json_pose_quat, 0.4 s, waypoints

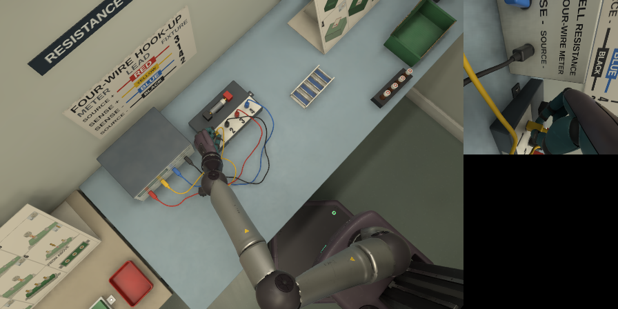R 662 54 59, 10 -76 -64, 99 15 -1, 0, tips 16 37 124, 16 59 126, 7 45 63, -10 43 55, -22 42 50. Base. Camera 406 242 1160, 15 -16 -98, -72 -69 0
{"arm": {"position": [0.662, 0.054, 0.059], "rotation": [0.316, 0.590, 0.688, -0.281], "gripper": 0.000, "thumb": [0.016, 0.037, 0.124], "index": [0.016, 0.059, 0.126], "middle": [0.007, 0.045, 0.063], "ring": [-0.010, 0.043, 0.055], "little": [-0.022, 0.042, 0.050]}, "base": [0.000, 0.000, 0.000]}

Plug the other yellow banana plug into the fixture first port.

{"arm": {"position": [0.662, 0.058, 0.063], "gripper": 0.007, "thumb": [0.016, 0.032, 0.124], "index": [0.015, 0.064, 0.126], "ring": [-0.010, 0.043, 0.056], "little": [-0.022, 0.042, 0.051]}}
